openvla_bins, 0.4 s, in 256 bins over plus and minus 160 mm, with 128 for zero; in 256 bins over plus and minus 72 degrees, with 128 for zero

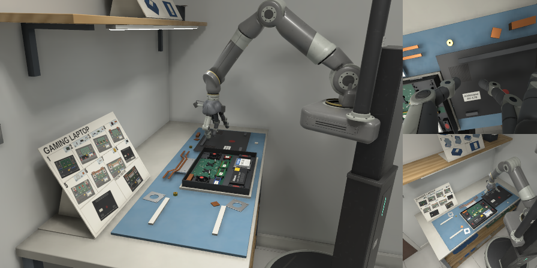R 51 -1 1611, -3 95 32, 47 -27 84, 39, tips 0 -32 176, 30 125 157, 0 30 178, -30 125 157. Base. Camera 593, 2 -95 -32

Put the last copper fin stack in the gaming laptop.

98 103 196 129 113 123 68 128 128 128 128 128 128 128 128 128 128 128 128 128 128 128
